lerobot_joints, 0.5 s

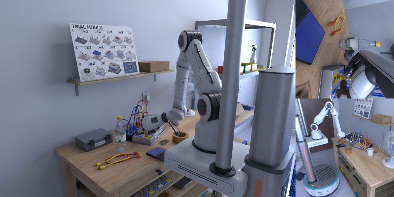R joints 30 36 134 -37 -62 -33, 584 -134 65, 67 -32 -67, 48 88 5, 10, tips 25 44 154, 25 89 156, 9 62 103, -14 58 91, -30 56 86. Torso joints 554. Base. Camera -328 838 641, 65 -71 -25, -74 -67 0
{"j1.pos": 30.2, "j2.pos": 35.8, "j3.pos": 134.2, "j4.pos": -36.9, "j5.pos": -62.3, "j6.pos": -32.9, "grip.pos": 7, "thumb_x.pos": 24.6, "thumb_y.pos": 44.1, "thumb_z.pos": 154.2, "index_x.pos": 24.9, "index_y.pos": 89.3, "index_z.pos": 156.2, "middle_x.pos": 9.3, "middle_y.pos": 61.6, "middle_z.pos": 102.5, "ring_x.pos": -14.1, "ring_y.pos": 58.0, "ring_z.pos": 91.3, "little_x.pos": -30.5, "little_y.pos": 55.6, "little_z.pos": 85.7, "t1.pos": 554.3, "forward.pos": 0.0, "left.pos": 0.0, "turn_left.pos": 0.0}

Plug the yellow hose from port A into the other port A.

{"j1.pos": 29.1, "j2.pos": 32.4, "j3.pos": 133.8, "j4.pos": -40.5, "j5.pos": -55.7, "j6.pos": -31.5, "grip.pos": 7, "thumb_x.pos": 25.4, "thumb_y.pos": 44.0, "thumb_z.pos": 154.2, "index_x.pos": 25.0, "index_y.pos": 88.7, "index_z.pos": 156.1, "middle_x.pos": 8.3, "middle_y.pos": 61.6, "middle_z.pos": 105.5, "ring_x.pos": -14.0, "ring_y.pos": 57.0, "ring_z.pos": 94.7, "little_x.pos": -30.4, "little_y.pos": 55.6, "little_z.pos": 84.4, "t1.pos": 554.3, "forward.pos": 0.1, "left.pos": 0.0, "turn_left.pos": 0.0}
